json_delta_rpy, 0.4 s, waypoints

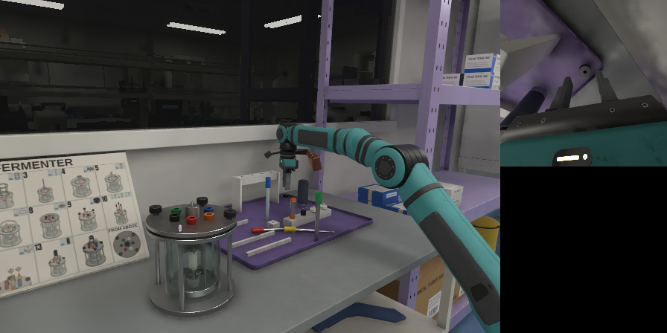R 1034 -170 860, 0 1 -100, 85 -53 -1, 43. Base. Camera 18 842 1212, 77 -61 -19, -62 -78 2

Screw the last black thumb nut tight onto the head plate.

{"arm": {"position": {"x": 1.4, "y": -0.7, "z": -37.8}, "rotation": {"roll": -0.5, "pitch": 0.1, "yaw": 0.0}}, "base": {"forward": 0.0, "left": -0.1, "turn_left": 0.0}}
